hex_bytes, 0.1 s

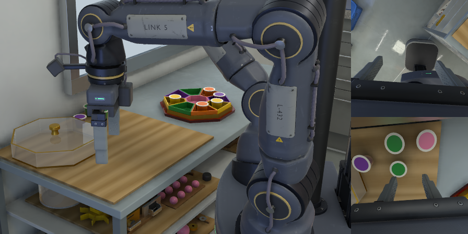R -193 625 1624, 1 100 0, 56 0 83, 52. L -116 441 916, 0 100 0, 7 0 100, 110. Base. Camera 705, 1 39 92, 100 -2 0

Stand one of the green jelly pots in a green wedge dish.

8207C383880080080087E800800800800800800000800800800
